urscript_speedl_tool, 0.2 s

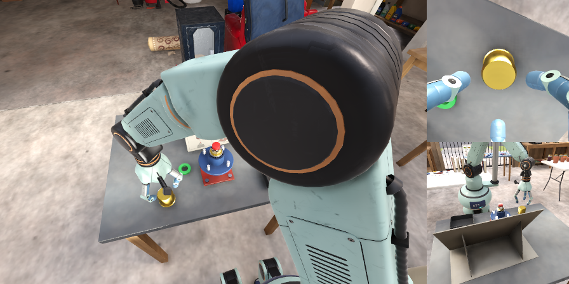R -164 544 275, -1 100 1, -100 -1 -8, 67, tips 0 -42 147, 36 21 147, -36 21 146. Base. Camera 650, 0 77 64, 100 0 0

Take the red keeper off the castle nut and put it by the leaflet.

speedl(in_tool([-0.056, -0.098, -0.170, 0.00, 0.00, 0.00]), a=5)
rq_move(134)
set_thumb([0.000, 0.000, 0.000])
set_index([0.000, 0.000, 0.000])
set_middle([0.000, 0.000, 0.000])
set_base([0.000, 0.000, 0.00])
